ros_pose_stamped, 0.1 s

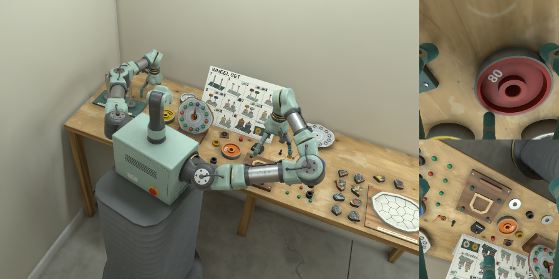R 355 -326 313, 0 0 -100, -17 99 0, 142, tips 0 -82 147, 71 41 147, -71 41 147. L 594 475 27, 0 0 -100, 92 39 0, 128, tips 0 72 147, 62 -36 147, -63 -36 147. Base. Camera -765 -637 1409, 63 33 -70, 55 -83 10
right_pose: {position: {x: 0.3548, y: -0.3261, z: 0.3130}, orientation: {x: -0.085, y: 0.996, z: -0.002, w: 0.001}}
right_gripper: {position: 0.1421}
right_thumb: {thumb_x: 0.0000, thumb_y: -0.0819, thumb_z: 0.1467}
right_index: {index_x: 0.0708, index_y: 0.0408, index_z: 0.1467}
right_middle: {middle_x: -0.0707, middle_y: 0.0408, middle_z: 0.1467}
left_pose: {position: {x: 0.5941, y: 0.4745, z: 0.0272}, orientation: {x: -0.553, y: -0.833, z: 0.001, w: 0.002}}
left_gripper: {position: 0.1278}
left_thumb: {thumb_x: 0.0000, thumb_y: 0.0716, thumb_z: 0.1465}
left_index: {index_x: 0.0621, index_y: -0.0360, index_z: 0.1467}
left_middle: {middle_x: -0.0627, middle_y: -0.0362, middle_z: 0.1465}
base: {forward: 0.0000, left: 0.0000, turn_left: 0.000}

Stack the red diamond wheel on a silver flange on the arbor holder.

right_pose: {position: {x: 0.3549, y: -0.3261, z: 0.3130}, orientation: {x: -0.085, y: 0.996, z: -0.001, w: 0.001}}
right_thumb: {thumb_x: 0.0000, thumb_y: -0.0818, thumb_z: 0.1467}
right_index: {index_x: 0.0707, index_y: 0.0408, index_z: 0.1468}
left_pose: {position: {x: 0.5942, y: 0.4744, z: 0.0252}, orientation: {x: -0.553, y: -0.833, z: 0.001, w: 0.001}}
left_gripper: {position: 0.1275}
left_thumb: {thumb_x: 0.0000, thumb_y: 0.0721, thumb_z: 0.1460}
left_index: {index_x: 0.0624, index_y: -0.0355, index_z: 0.1462}
left_middle: {middle_x: -0.0619, middle_y: -0.0359, middle_z: 0.1461}
